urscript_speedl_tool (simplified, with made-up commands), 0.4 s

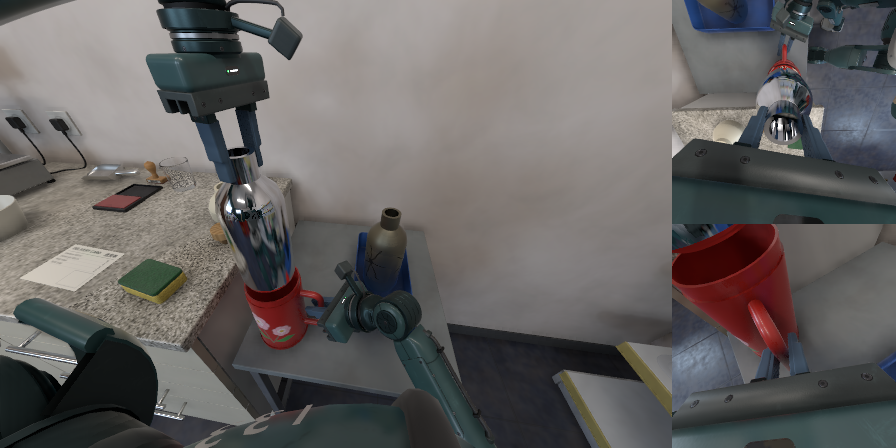R -48 456 282, -70 58 42, 51 0 86, 13. L -129 124 290, 0 100 1, -40 0 -92, 45. Base. Head 18 38. Camera 555, 0 62 79, 100 0 0

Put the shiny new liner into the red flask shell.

right: speedl(in_tool([0.000, 0.000, 0.000, 0.00, 0.00, 0.00]), a=5)
right: rq_move(254)
left: speedl(in_tool([0.000, 0.000, 0.078, 0.00, 0.00, 0.00]), a=5)
left: rq_move(165)
set_base([0.000, 0.000, 0.000])
set_head([0.00, 0.00])
